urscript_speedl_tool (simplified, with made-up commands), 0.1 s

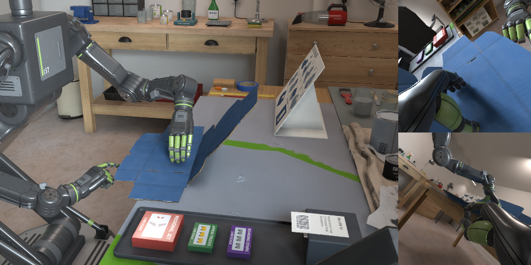R -283 677 1194, 54 61 58, 41 -79 45, 0, tips 33 78 95, 29 110 121, 5 41 64, -10 37 59, -22 37 54. L -70 586 1244, 1 100 0, 12 0 99, 80, tips 15 0 124, 21 -94 126, 4 -95 125, -12 -95 121, -28 -96 107. Base. Camera 1324, 0 38 92, 100 0 0

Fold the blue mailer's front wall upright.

right: speedl(in_tool([-0.057, 0.026, 0.036, 0.00, 0.00, 0.00]), a=5)
right: rq_move(255)
right: set_thumb([0.000, 0.000, 0.000])
right: set_index([0.000, 0.000, 0.000])
right: set_middle([0.000, 0.000, 0.000])
right: set_ring([0.000, 0.000, 0.000])
right: set_little([0.000, 0.000, 0.000])
left: speedl(in_tool([0.003, -0.001, -0.002, 0.00, 0.00, 0.00]), a=5)
left: rq_move(43)
left: set_thumb([0.000, 0.000, 0.000])
left: set_index([0.000, 0.000, 0.000])
left: set_middle([0.000, 0.000, 0.000])
left: set_ring([0.000, 0.000, 0.000])
left: set_little([0.000, 0.000, 0.000])
set_base([0.000, 0.000, 0.00])
